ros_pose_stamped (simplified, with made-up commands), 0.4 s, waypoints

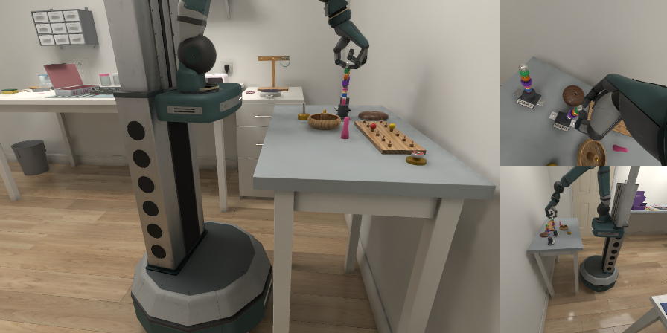R 497 141 953, -19 17 -97, 98 -3 -20, 1, tips 15 34 107, 18 55 109, 6 45 63. Base. Camera 478 -845 1033, -27 88 -39, 96 28 -3
pose: {position: {x: 0.4967, y: 0.1412, z: 0.9526}, orientation: {x: -0.719, y: -0.683, z: 0.009, w: 0.127}}
gripper: {position: 0.0011}
thumb: {thumb_x: 0.0149, thumb_y: 0.0338, thumb_z: 0.1069}
index: {index_x: 0.0185, index_y: 0.0551, index_z: 0.1092}
middle: {middle_x: 0.0062, middle_y: 0.0448, middle_z: 0.0628}
base: {forward: 0.0000, left: 0.0000, turn_left: 0.000}

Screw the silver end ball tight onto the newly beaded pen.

pose: {position: {x: 0.4967, y: 0.1412, z: 0.9537}, orientation: {x: -0.732, y: -0.668, z: 0.001, w: 0.135}}
gripper: {position: 0.0000}
thumb: {thumb_x: 0.0198, thumb_y: 0.0508, thumb_z: 0.0962}
index: {index_x: 0.0232, index_y: 0.0358, index_z: 0.0945}
middle: {middle_x: 0.0063, middle_y: 0.0449, middle_z: 0.0629}
base: {forward: 0.0001, left: 0.0000, turn_left: 0.000}
